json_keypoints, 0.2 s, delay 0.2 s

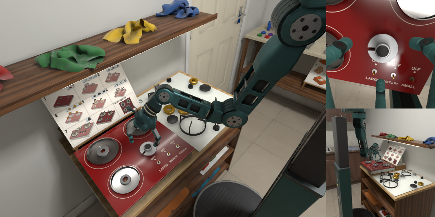R 431 275 170, 14 8 -99, -35 -93 -12, 101, tips 0 -59 153, 51 29 153, -51 30 153. Base. Camera -42 585 834, 55 -50 -67, -71 -70 -6
{"arm": {"points": [413.6, 265.7, 288.6, 452.2, 331.1, 177.6, 409.6, 218.6, 162.7], "thumb": [0.0, -58.6, 152.6], "index": [51.1, 29.5, 152.6], "middle": [-51.2, 29.6, 152.5]}, "base": [0.0, 0.0, 0.000]}

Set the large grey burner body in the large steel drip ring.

{"arm": {"points": [417.0, 267.6, 288.3, 434.6, 326.5, 168.8, 421.8, 206.0, 168.9], "thumb": [0.0, -58.1, 152.1], "index": [51.2, 29.7, 152.6], "middle": [-51.3, 29.7, 152.5]}, "base": [0.2, 0.0, 0.000]}
